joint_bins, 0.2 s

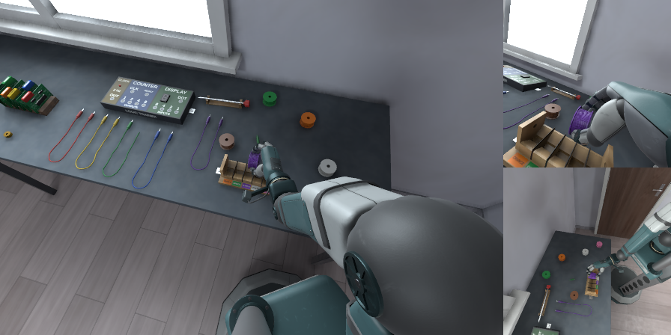R joints -85 31 131 -48 29, 78 554 114, -25 53 -81, 46 80 39, 40, tips 15 17 124, 21 72 126, 5 73 126. Torso joints 604. Base. Head 72 63. Camera -41 233 735, 14 43 -89, 95 -32 0

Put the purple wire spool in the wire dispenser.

124 129 129 124 135 68 128 128 128 128 128 128 128 128 128 128 128 128 128 128 128
